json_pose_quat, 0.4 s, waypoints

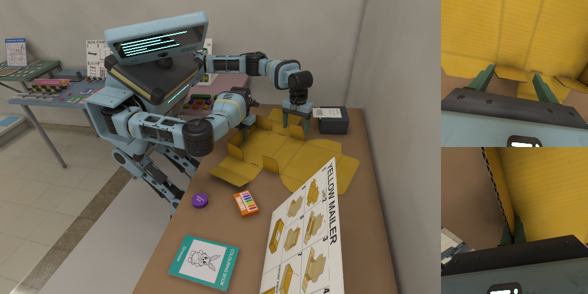R 434 56 20, 1 0 -100, 98 -21 1, 3. L 643 128 62, -2 -7 -100, -97 23 0, 82. Base. Camera 814 -809 720, -40 68 -62, 90 42 -12
{"right": {"position": [0.434, 0.056, 0.020], "rotation": [0.002, 0.778, 0.629, 0.002], "gripper": 0.003}, "left": {"position": [0.643, 0.128, 0.062], "rotation": [0.028, 0.620, -0.784, 0.023], "gripper": 0.082}, "base": [0.000, 0.000, 0.000]}

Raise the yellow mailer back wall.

{"right": {"position": [0.435, 0.055, 0.008], "rotation": [0.000, 0.778, 0.628, 0.000], "gripper": 0.000}, "left": {"position": [0.620, 0.134, 0.086], "rotation": [0.032, 0.620, -0.783, 0.023], "gripper": 0.070}}
